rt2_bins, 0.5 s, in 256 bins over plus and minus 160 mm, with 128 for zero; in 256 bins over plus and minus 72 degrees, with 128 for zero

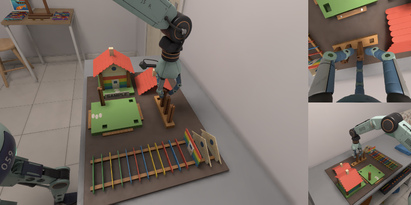R 610 109 915, 0 0 -100, 70 71 0, 32, tips 0 -24 147, 21 12 146, -21 12 147. Base. Camera 409 -334 1320, 25 67 -70, 96 -27 8

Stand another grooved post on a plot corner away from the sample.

0 127 129 128 128 128 128 214 128 133 128 125 126 128 131 126 128 128 128 128
